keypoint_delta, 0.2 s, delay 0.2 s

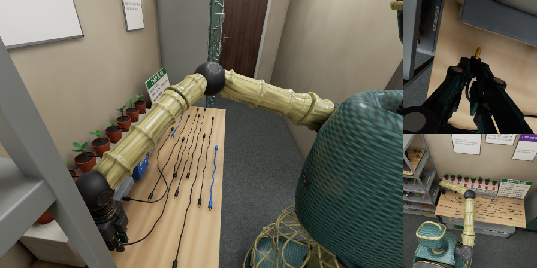R -230 575 276, 0 100 0, 13 0 99, 12. Base. Camera 652, 2 55 83, 100 -3 0

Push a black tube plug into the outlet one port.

R496503501500501512497501488 B500500500
